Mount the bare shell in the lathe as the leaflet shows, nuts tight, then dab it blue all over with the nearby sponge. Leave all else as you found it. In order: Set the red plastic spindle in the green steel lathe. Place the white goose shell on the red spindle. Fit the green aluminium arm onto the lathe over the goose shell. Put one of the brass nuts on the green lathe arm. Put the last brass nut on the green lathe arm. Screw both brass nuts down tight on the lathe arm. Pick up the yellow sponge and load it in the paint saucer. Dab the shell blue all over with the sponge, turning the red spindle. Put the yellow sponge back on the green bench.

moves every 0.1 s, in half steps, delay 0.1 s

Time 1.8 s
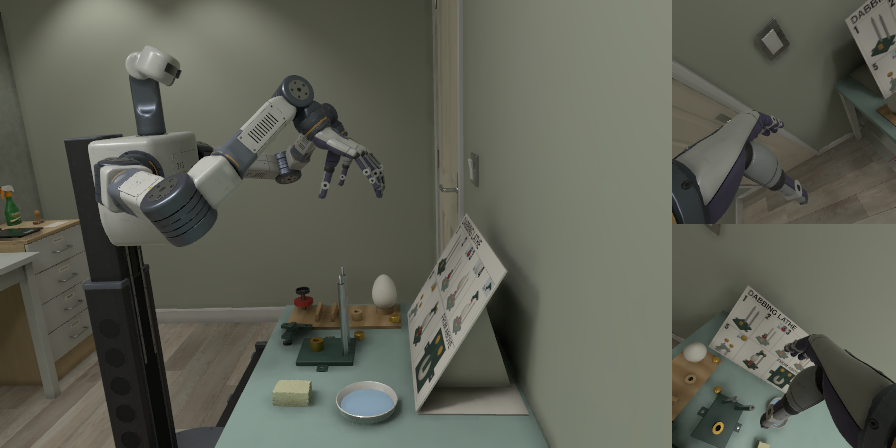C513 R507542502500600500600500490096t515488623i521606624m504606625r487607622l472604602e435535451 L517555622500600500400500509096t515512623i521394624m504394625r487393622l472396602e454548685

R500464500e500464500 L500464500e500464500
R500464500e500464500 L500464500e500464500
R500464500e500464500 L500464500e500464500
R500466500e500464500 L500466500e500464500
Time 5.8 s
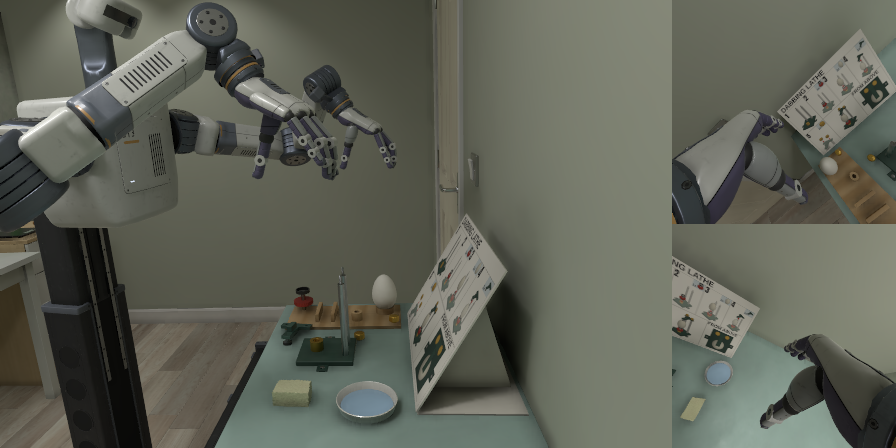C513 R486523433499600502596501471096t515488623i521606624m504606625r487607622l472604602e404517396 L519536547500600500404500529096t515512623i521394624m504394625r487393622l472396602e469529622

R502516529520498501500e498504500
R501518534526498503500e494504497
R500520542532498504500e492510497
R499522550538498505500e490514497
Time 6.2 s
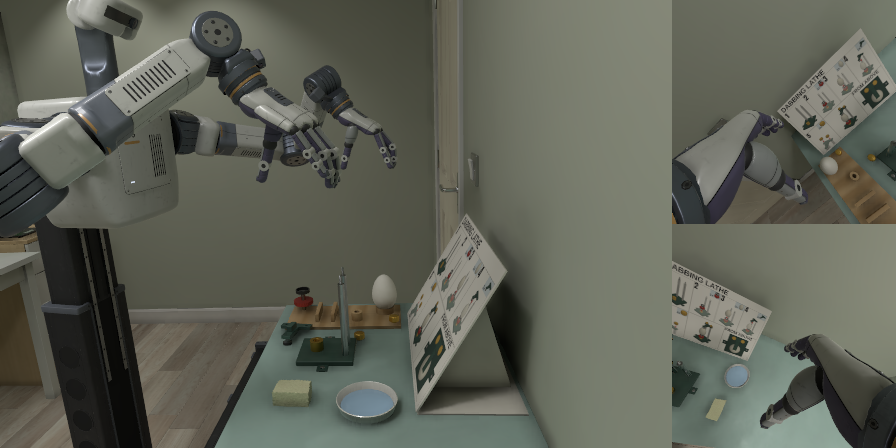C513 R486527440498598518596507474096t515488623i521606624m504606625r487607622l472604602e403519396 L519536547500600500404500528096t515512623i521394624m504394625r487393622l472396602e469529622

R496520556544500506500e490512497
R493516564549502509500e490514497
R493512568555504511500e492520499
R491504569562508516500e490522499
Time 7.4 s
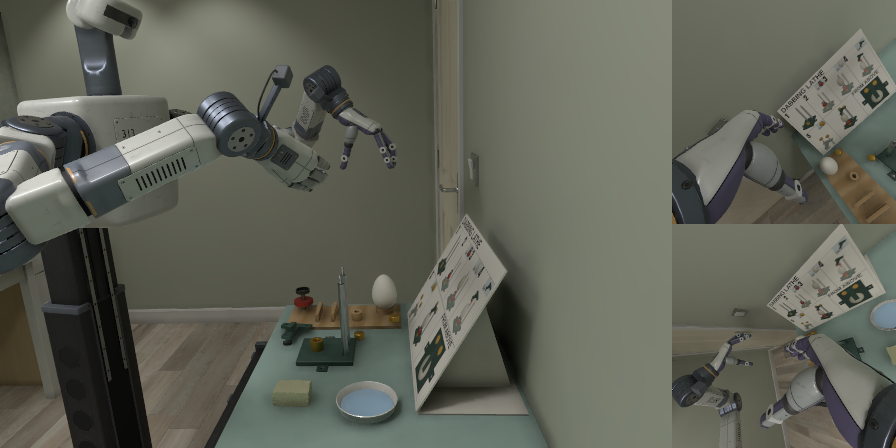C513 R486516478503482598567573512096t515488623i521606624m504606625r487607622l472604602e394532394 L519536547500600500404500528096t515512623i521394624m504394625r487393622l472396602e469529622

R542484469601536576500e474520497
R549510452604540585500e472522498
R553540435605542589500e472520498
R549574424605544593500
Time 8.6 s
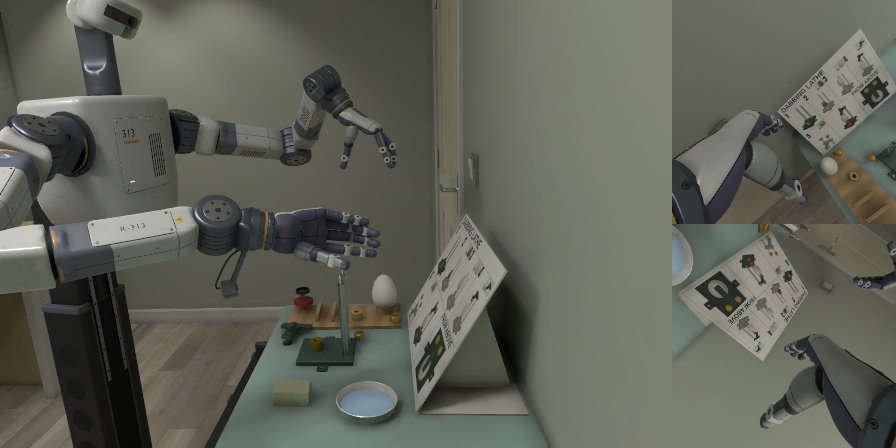C513 R506564430582534454546508588096t515488623i521606624m504606625r487607622l472604602e384541394 L519536547500600500404500528096t515512623i521394624m504394625r487393622l472396602e469529622

R465578477533530557500e513506506
R469554488523518552500e517504506
R472538498522510547500e521504507
R471526508522504545500e523502507
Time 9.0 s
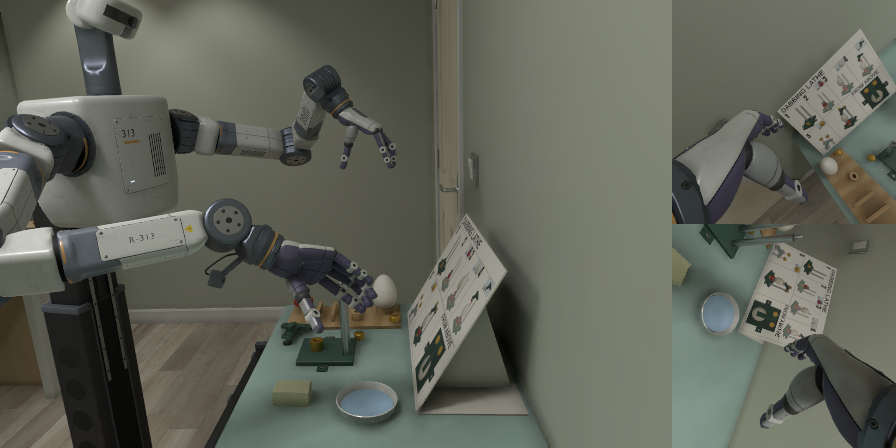C513 R498581426551572453558511580096t515488623i521606624m504606625r487607622l472604602e387542396 L519536547500600500404500529096t515512623i521394624m504394625r487393622l472396602e469529622

R470516516521498541500e521502507
R469508524521492537500e521498507
R468500528522490533500e519500507
R470494530522488531500e519502509
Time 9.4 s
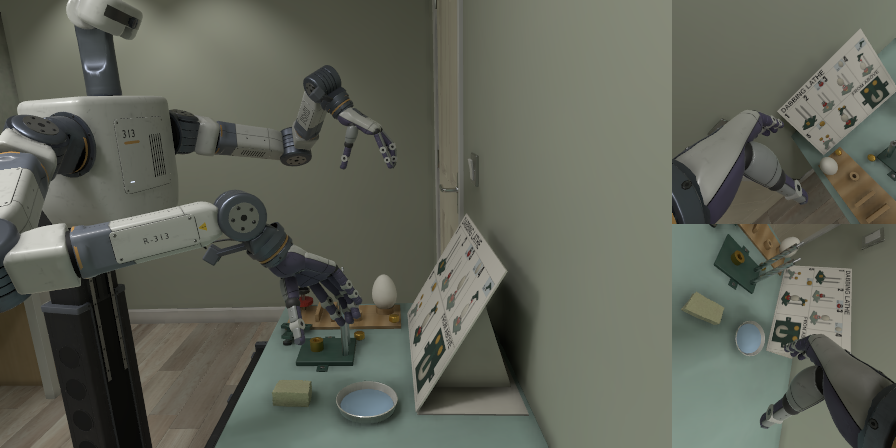C513 R490585430527590467552515584096t515488623i521606624m504606625r487607622l472604602e391542397 L519536547500600500404500529096t515512623i521394624m504394625r487393622l472396602e469529622

R470490530523486527500
R474486529521484523500
R476484527519484521500
R478482525518486517500
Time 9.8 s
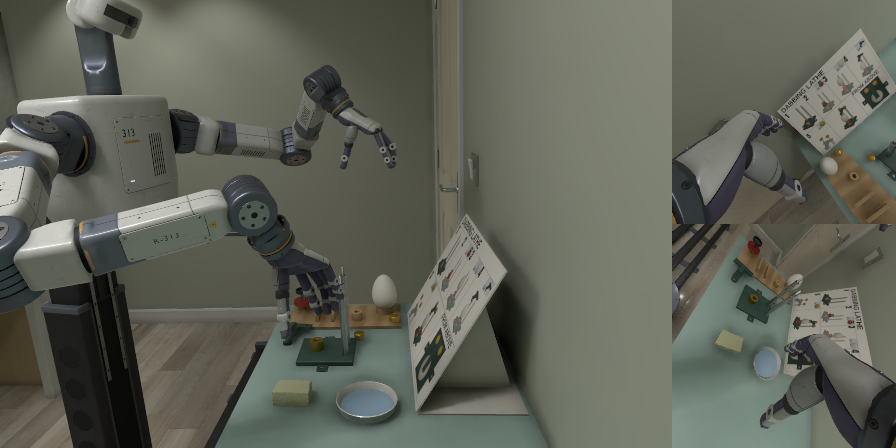C513 R483583438511598485539510591096t515488623i521606624m504606625r487607622l472604602e395542399 L519536547500600500404500529096t515512623i521394624m504394625r487393622l472396602e469529622

R479482521516488514500
R481484518513490512500
R488486515511490510500
R490488511509492505500
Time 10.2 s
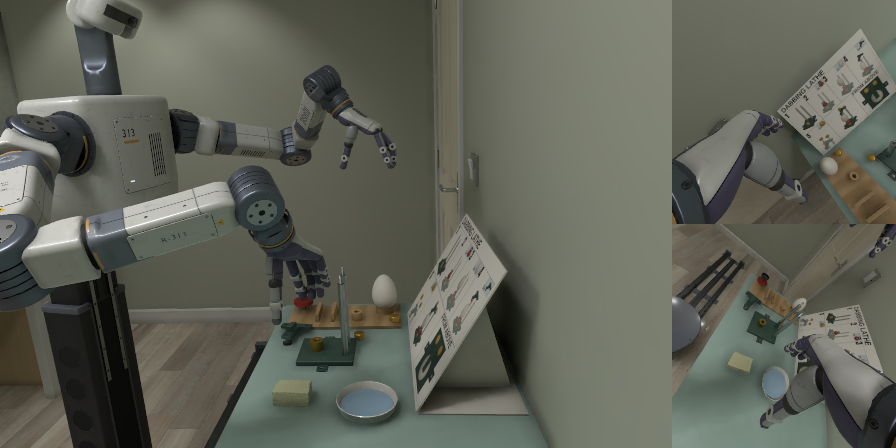C513 R479579443502600496530503595096t515488623i521606624m504606625r487607622l472604602e397542399 L519536547500600500404500529096t515512623i521394624m504394625r487393622l472396602e469529622

R495492505506496503500
R498498502502498502500
hold
R500500500
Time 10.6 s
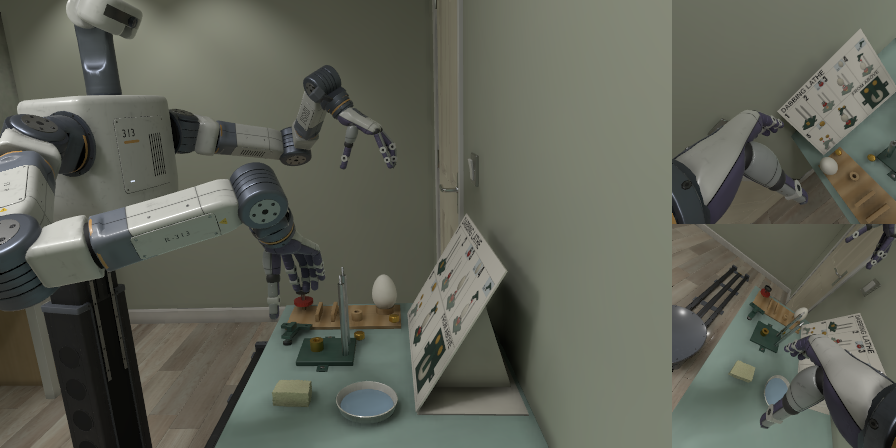C513 R478578444500600500527500596096t515488623i521606624m504606625r487607622l472604602e397542400 L519536547500600500404500528096t515512623i521394624m504394625r487393622l472396602e469529622

hold
hold
L485522504502512498500t500490501i500510501m500511500r500511500l500508504
L467548506505526495500t500489501i500512501m500512500r500512500l500509505
L454568510505536491500t500486501i500513500m500512500r500512500
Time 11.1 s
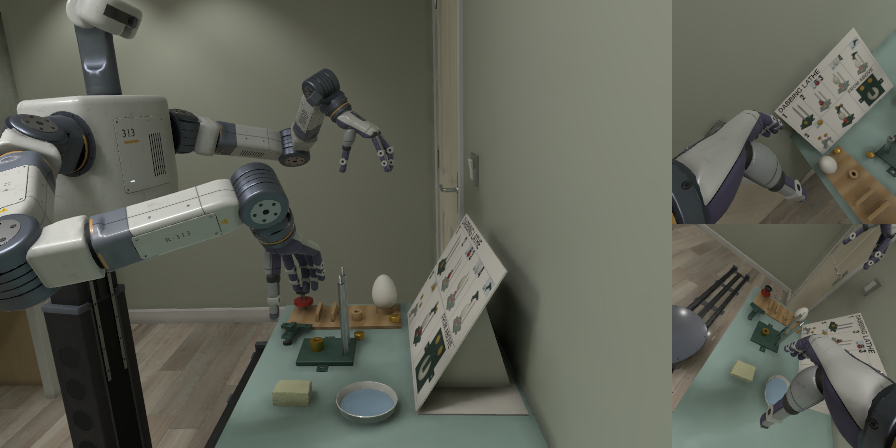C513 R478578444500600500527500596096t515488623i521606624m504606625r487607622l472604602e397542399 L515541548502600502407501537086t515504624i521404626m504403625r488402622l472402606e466531626

L446580513506542489500t500494500i500503500m500501500l501505502
L442586514505546491500t500491501i500504501m500503500r500507500l501506502
L442586514507548491500t500496500i500504500m500505500r500504500l500502501
L442586514508546489500i500504500m500505500r500504500l500503501
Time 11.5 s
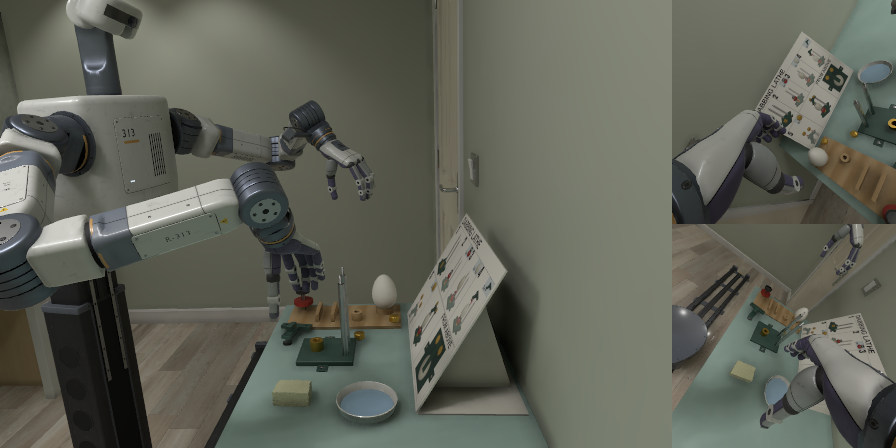C513 R478577444500600500527500596096t515488623i521606624m504606625r487607622l472604602e397542399 L504559551511599505425505566070t515494625i521410626m504408625r488411622l473408608e452535640

L440588512508546489500i500502499m500504500
L442586512507546491500t500492500i500503500m500503500r500501500
L444586515505548491500t500501500i501500500m500501500
L444586515505546491500t500501500i500499500m500501500
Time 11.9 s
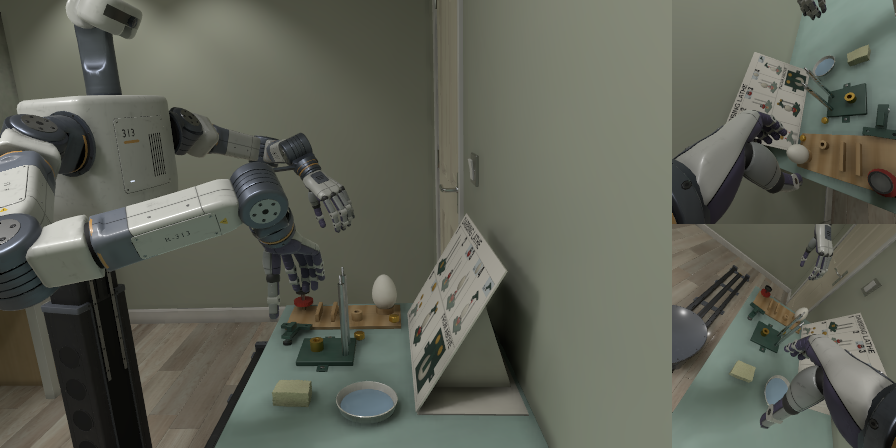C513 R478577444500600500527500596096t515488623i521606624m504606625r487607622l472604602e397542399 L491578554521598504454506589062t515490625i521414625m504412625r488412622l473410609e440532650

L442588514507546491500i500499500
L442586514508548489500
L442588514508548489500
L446586513507546491500
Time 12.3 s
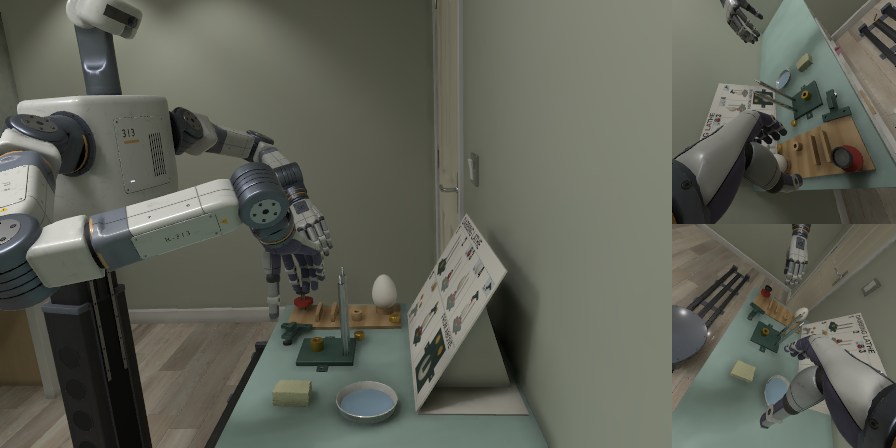C513 R478577444500600500527500596096t515488623i521606624m504606625r487607622l472604602e397542399 L478597557530595501489503599066t515493625i521413625m504413625r488412622l473410609e434530654

L452582514505542491500
L469570508503526494500
L483554504502510498500
L494528501
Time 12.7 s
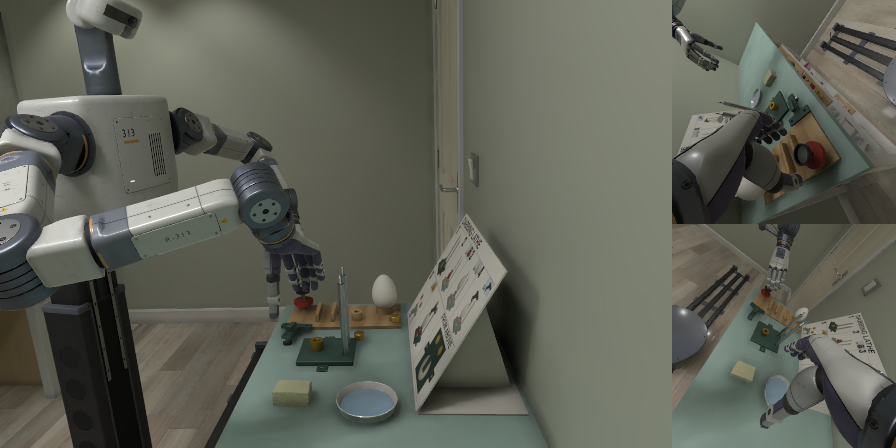C513 R478577444500600500527500596096t515488623i521606624m504606625r487607622l472604602e397542399 L471613559534594497509500600066t515493625i521413625m504413625r488412622l473410609e432533654

L498508500
hold
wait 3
L502500500
hold
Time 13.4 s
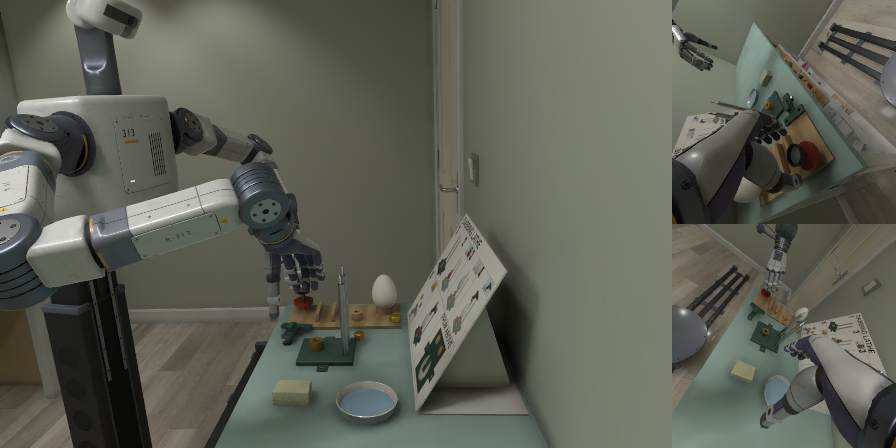C513 R478577444500600500527500596096t515488623i521606624m504606625r487607622l472604602e397542399 L471614559534594497509500600066t515493625i521413625m504413625r488412622l473410609e432534654

hold
hold
L500518500500502500500
L500536500
L498544500
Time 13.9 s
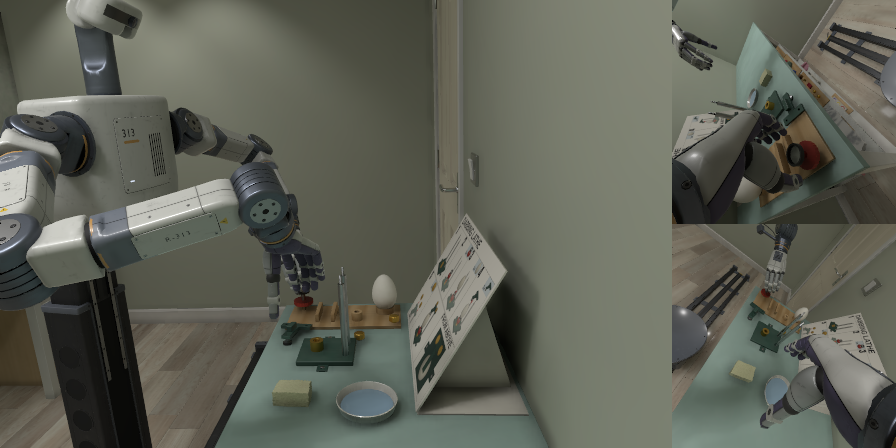C513 R478577444500600500527500596096t515488623i521606624m504606625r487607622l472604602e397542399 L471616559534594497510500600066t515493625i521413625m504413625r488412622l473410609e433536653

L498542500
L500536500
L500526500
L500514500
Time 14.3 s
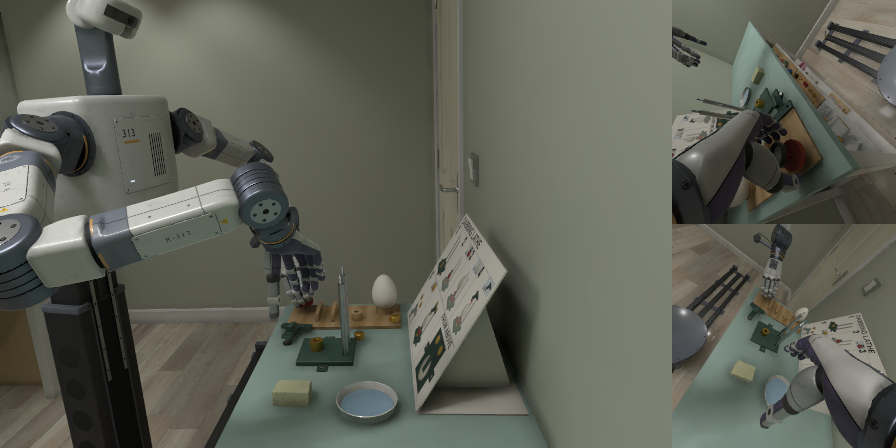C513 R478577444500600500527500596096t515488623i521606624m504606625r487607622l472604602e397542399 L471625559534594497510500600066t515493625i521413625m504413625r488412622l473410609e433540651

hold
hold
hold
Lt500489500i500512500m500512500r500512500l500513500
hold
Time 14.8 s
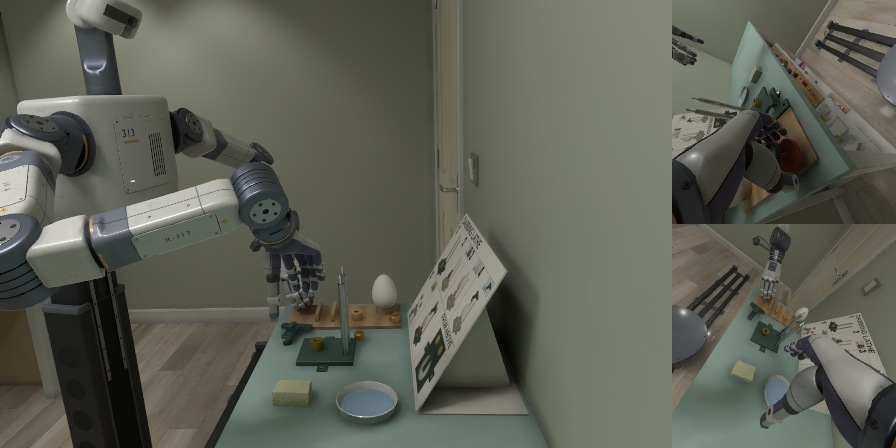C513 R478577444500600500527500596096t515488623i521606624m504606625r487607622l472604602e397542399 L471626559534594497510500600065t515493625i521413625m504413625r488413622l473411609e433541651

Lt500490500i500510500m500510500r500510500l500506500
Lt500502500i500501500l500502500
Lt500498499i500502499m500500499r500504500l500504500
L500502500t500492498i500504499m500501499
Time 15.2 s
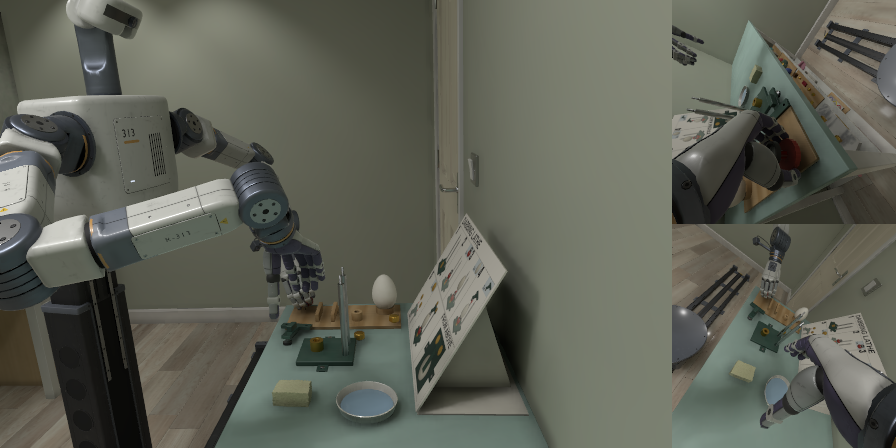C513 R478577444500600500527500596096t515488623i521606624m504606625r487607622l472604602e397542399 L471626559534594497510500600049t515487625i521423626m504424626r488425622l473422609e433541651

L500492500
L500476500t500491499i500505500m500503500r500502500l500502500
L504466488r500502500
L506468471i499506500
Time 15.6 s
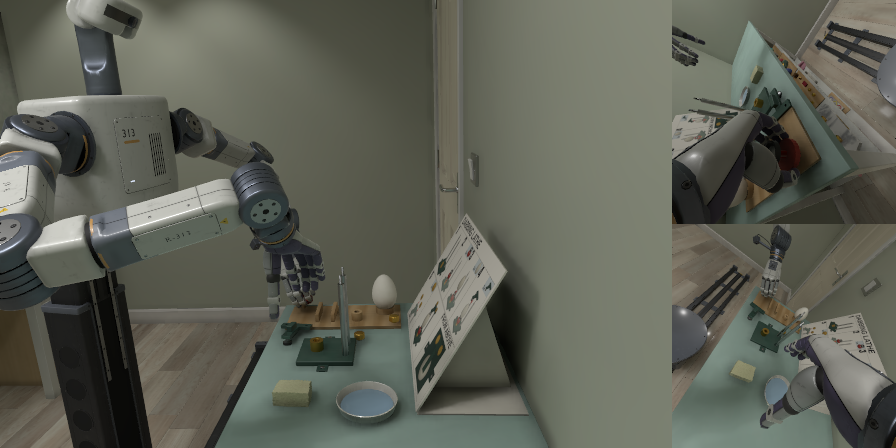C513 R478577444500600500527500596096t515488623i521606624m504606625r487607622l472604602e397542399 L471623559534594497510500600047t515485624i521423625m504423625r488428622l473427609e433539651

L511476447e523528477
L514484423
L519486408
L519486404
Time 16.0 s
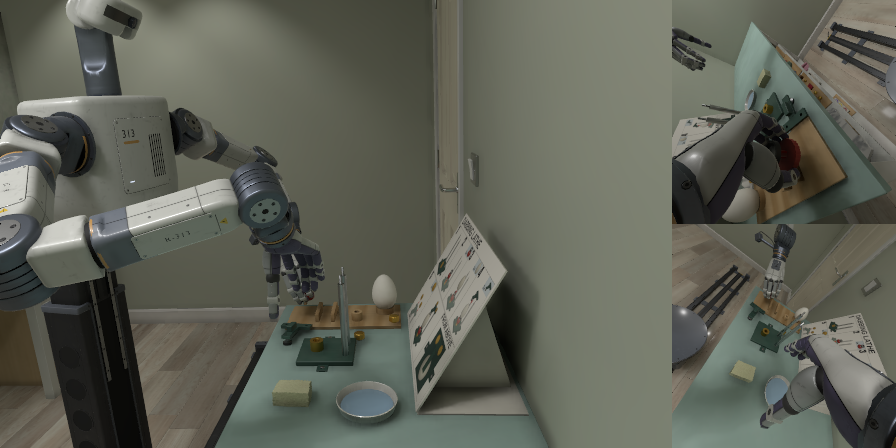C513 R478577444500600500527500596096t515488623i521606624m504606625r487607622l472604602e397542399 L474618545534594497510500600047t515485624i521423626m504423626r488429622l473427609e439549643

L519486404
L519486406
L519486404
L519486404
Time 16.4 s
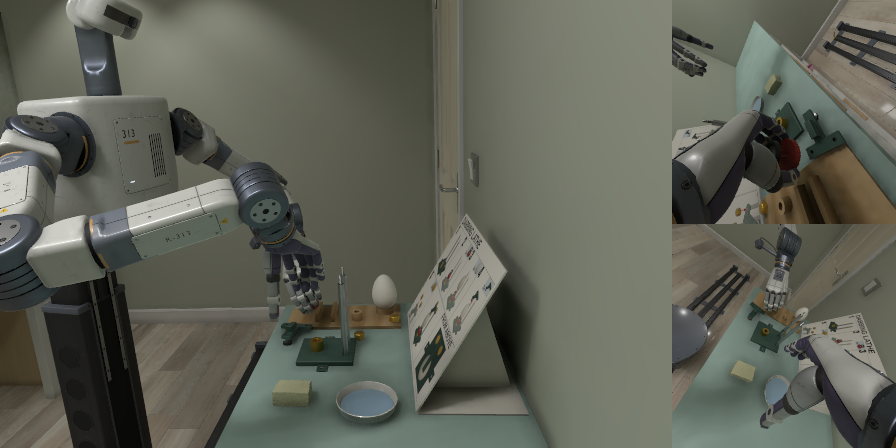C513 R478577444500600500527500596096t515488623i521606624m504606625r487607622l472604602e397542399 L478615524534594497510500600047t515485624i521423626m504423626r488429622l473427609e448562626

L519488408
L518492412
L513504433
L505520460
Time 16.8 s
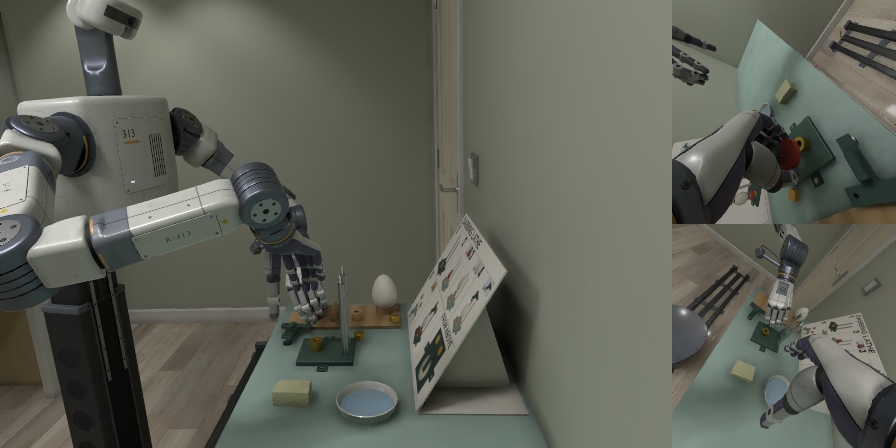C513 R478578444500600500527500596096t515488623i521606624m504606625r487607622l472604602e397542399 L482613504534594497510500600047t515485624i521423626m504423626r488429622l473427609e454568608

L502524484
L500514498
hold
hold
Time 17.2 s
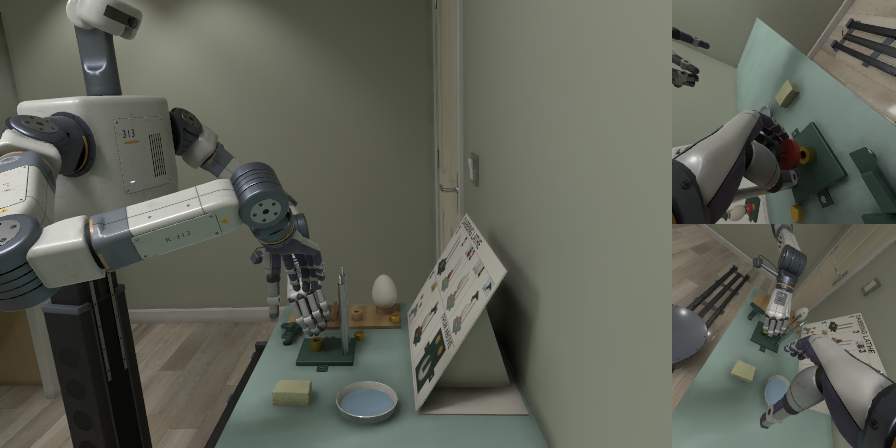C513 R478577444500600500527500596096t515488623i521606624m504606625r487607622l472604602e397542399 L483617501534594497510500600047t515485624i521423626m504423626r488429622l473427609e453569606

hold
hold
L500502500496502503500
L502506502493502505500
L502512502496500503500
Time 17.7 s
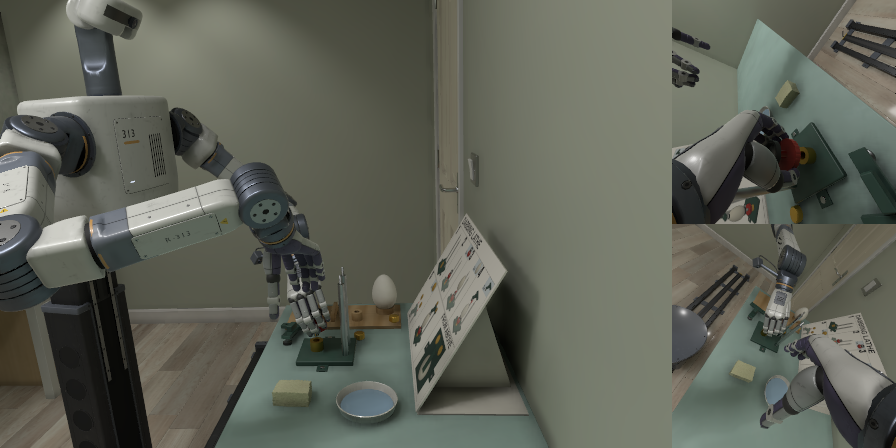C513 R478578444500600500527500596096t515488623i521606624m504606625r487607622l472604602e397543399 L482617501532594495511502599047t515485624i521423626m504423626r488429622l473427609e453569607

L500518500
L500522500
L500522500
L500518500
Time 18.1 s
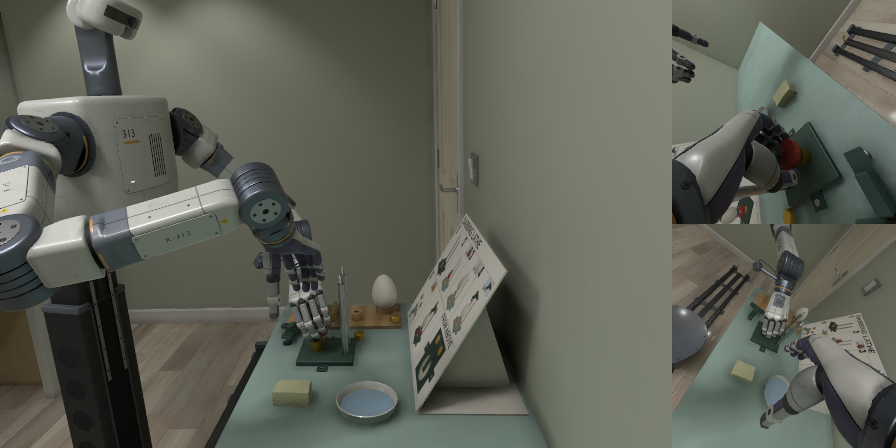C513 R478578444500600500527500596096t515488623i521606624m504606625r487607622l472604602e397543399 L483621501531595494510503599047t515485624i521423626m504423626r488429622l473427609e452570607

L500518500
L500512500
hold
hold
